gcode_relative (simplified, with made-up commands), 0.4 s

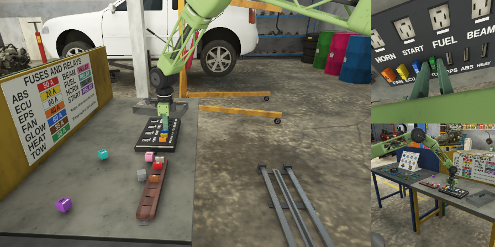R 1004 -241 35, 0 0 -100, 38 -92 0, 18. Base. Camera 484 572 510, 42 -81 -42, -89 -45 -2

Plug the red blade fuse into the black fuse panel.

G91 G1 X-23.1 Y52.3 Z28.6
